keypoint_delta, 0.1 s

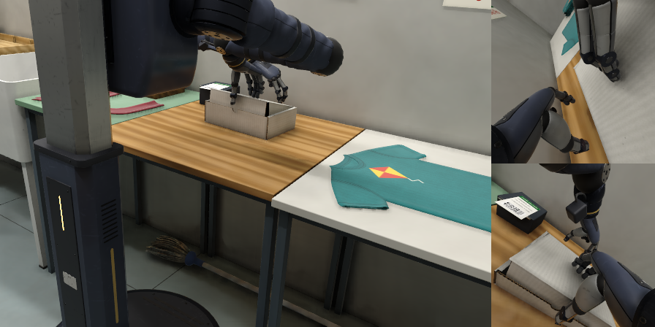R 13 336 1368, 6 99 9, 57 -11 82, 89, tips 14 -13 123, 22 96 125, 3 86 125, -15 81 124, -28 86 109. L 105 368 1509, 14 97 21, -87 2 50, 82, tips 15 0 124, 23 -95 127, 6 -99 125, -10 -40 66, -21 -39 60. Base. Camera 445, 2 39 92, 100 -6 0

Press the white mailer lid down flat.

R504513509485489482486514473t499500500i500501500m500498500r499498500l501500500 L499465508516499491487499508t500487500i501506499m500512500r500500499l500500500 B500500500
